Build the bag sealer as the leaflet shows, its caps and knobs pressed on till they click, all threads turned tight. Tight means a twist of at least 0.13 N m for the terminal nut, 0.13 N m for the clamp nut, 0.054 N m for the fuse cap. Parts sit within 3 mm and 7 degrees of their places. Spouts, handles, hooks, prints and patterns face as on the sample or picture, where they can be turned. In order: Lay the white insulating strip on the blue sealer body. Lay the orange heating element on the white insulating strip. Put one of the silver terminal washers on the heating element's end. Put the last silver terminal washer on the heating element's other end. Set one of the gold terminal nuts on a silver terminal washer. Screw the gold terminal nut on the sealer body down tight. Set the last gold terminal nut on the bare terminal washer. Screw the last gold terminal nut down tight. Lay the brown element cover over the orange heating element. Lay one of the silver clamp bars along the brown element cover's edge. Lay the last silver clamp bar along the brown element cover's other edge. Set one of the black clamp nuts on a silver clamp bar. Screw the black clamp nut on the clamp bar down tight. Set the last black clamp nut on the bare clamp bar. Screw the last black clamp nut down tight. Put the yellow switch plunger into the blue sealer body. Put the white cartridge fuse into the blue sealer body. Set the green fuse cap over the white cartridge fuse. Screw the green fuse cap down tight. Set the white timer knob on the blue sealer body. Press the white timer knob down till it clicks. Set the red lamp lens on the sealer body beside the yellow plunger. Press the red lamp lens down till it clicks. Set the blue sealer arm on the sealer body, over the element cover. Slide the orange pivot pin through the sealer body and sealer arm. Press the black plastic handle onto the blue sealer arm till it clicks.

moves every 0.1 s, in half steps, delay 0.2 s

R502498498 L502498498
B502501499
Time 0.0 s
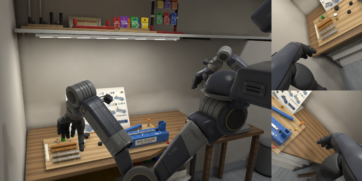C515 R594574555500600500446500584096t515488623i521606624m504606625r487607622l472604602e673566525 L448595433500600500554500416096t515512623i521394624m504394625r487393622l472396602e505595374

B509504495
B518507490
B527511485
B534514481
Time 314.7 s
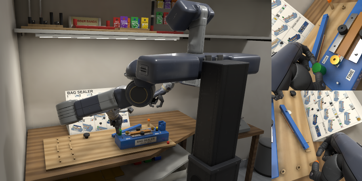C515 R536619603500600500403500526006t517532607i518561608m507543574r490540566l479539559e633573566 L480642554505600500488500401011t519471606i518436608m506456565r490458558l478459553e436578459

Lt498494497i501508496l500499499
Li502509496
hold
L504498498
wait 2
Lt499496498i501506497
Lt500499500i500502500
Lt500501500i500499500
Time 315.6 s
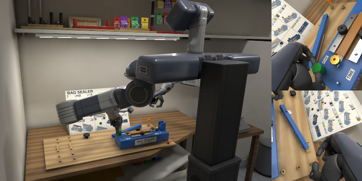C515 R536619603500600500403500526006t517532607i518561608m507543574r490540566l479539559e633573566 L480642554505600500488501401011t518471606i518436608m506455563r490457556l478458551e436578459

Lt500503500i500498500
Lt499504500i500497499
hold
Li500497500m500500501
Lm500501505r500502504l500501501
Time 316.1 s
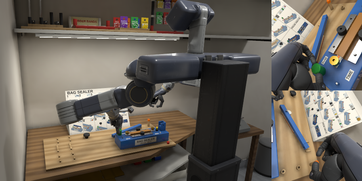C515 R537619603500600500403500526006t517532607i518561608m507543574r490540566l479539559e633573566 L480642554506600500488501401016t518474607i517433608m506455563r490457556l478458551e436578460

Li500499500m500502507r500501504l501503504
Lm500502508r500500505l501502506
Lm500500506r500501505l501500504
Lr500501505l500500503
hold
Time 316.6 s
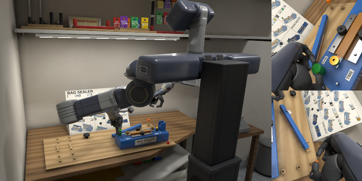C515 R537619603500600500403500526006t517532607i518561608m507543574r490540566l479539559e633573566 L480642554506600500488501401017t518475607i517431608m506457570r490459560l478460555e436578460

Lm500500501r500500502l500500502
Ll501500501
L502494498l501500501
L502478498e494482504
L500464502l500501501e492472508
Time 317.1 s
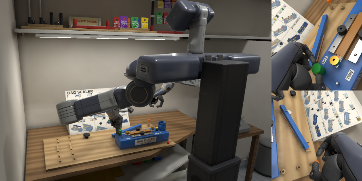C515 R537619603500600500403500526006t517532607i518561608m507543574r490540566l479539559e633573566 L480642554506600500488500401017t518476607i517431608m506456574r490460566l478460559e436578460

L493458518
L489462532
L485476539
L485486537
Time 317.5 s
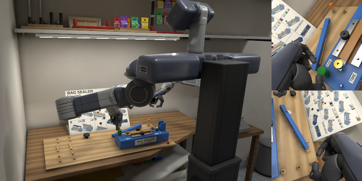C515 R537619602500600500403500526006t517532607i518561608m507543574r490540566l479539559e633573566 L479635555505600500488501401017t518476607i517431608m506456574r490460566l478461559e435573462

L491494520
hold
hold
hold
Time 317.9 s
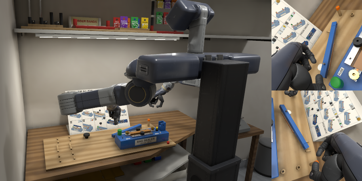C515 R536619603500600500403500526006t517532607i518561608m507543574r490540566l479539559e633573566 L476632563506600500488500401017t518476607i517431608m506456574r490460566l478461560e435571467

hold
hold
L500500500
hold
L500500498
